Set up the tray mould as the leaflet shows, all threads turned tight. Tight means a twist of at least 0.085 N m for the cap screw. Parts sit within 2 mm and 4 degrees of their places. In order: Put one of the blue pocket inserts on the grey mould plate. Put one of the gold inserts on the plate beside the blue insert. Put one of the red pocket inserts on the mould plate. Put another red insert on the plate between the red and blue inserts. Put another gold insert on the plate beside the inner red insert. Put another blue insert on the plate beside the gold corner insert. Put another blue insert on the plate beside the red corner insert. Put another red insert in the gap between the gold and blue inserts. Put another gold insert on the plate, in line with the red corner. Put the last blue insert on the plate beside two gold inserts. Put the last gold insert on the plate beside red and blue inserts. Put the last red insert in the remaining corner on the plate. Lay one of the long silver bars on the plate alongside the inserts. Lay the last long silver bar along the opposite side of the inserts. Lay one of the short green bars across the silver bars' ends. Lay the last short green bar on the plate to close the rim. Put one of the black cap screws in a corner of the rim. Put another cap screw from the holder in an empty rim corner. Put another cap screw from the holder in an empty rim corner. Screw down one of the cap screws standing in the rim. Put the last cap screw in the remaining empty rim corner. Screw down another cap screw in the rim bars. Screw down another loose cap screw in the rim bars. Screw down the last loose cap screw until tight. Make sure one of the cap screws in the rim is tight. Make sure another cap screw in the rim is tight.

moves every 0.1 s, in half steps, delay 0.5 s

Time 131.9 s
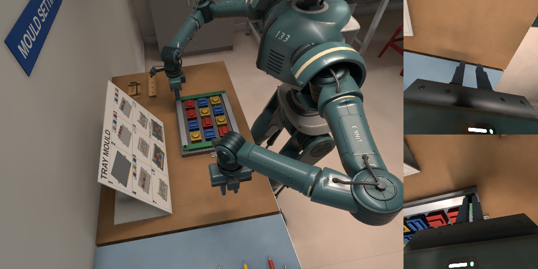C549 R460695477500600500484500599009e494630544 L508679351500600500599500517026e571614312

hold
hold
R500500500500500500514
hold
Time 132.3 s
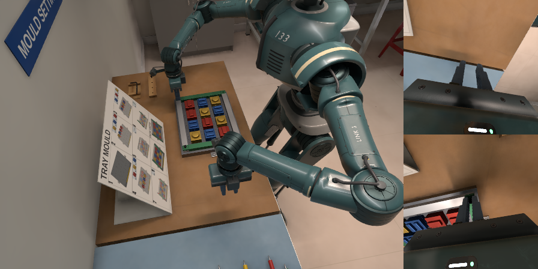C549 R460695477500600499483501599008e494630544 L508679351500600500599500517026e571615312

hold
hold
R502494501
R502480501
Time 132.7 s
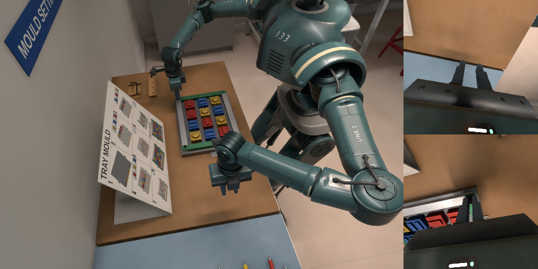C549 R460694477499600499483501599012e494630544 L508679351500600500599500517026e571614312

R500464500
R500454500
R500452500
R500460500
